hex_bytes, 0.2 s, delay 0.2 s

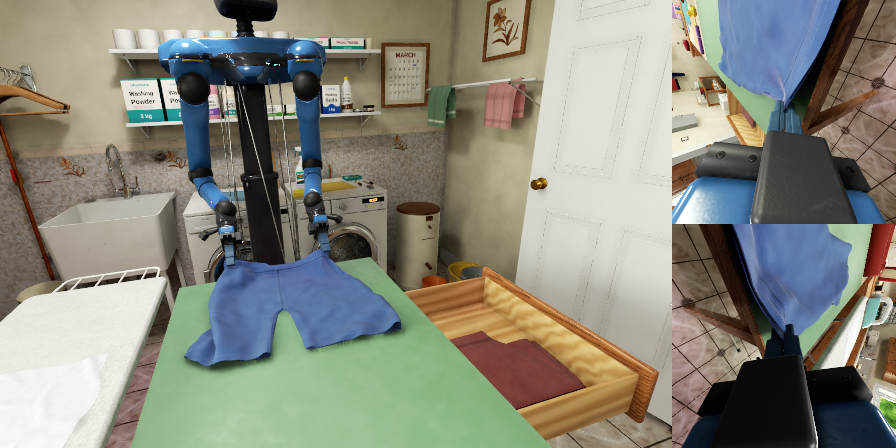R -378 482 1048, 21 64 -74, 18 -77 -61, 7. L -56 483 1141, 22 63 -74, -18 77 61, 4. Base. Camera 697, -1 32 95, 100 4 0

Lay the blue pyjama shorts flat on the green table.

800801806800800800EDF8007FF806800800800EF1815801800
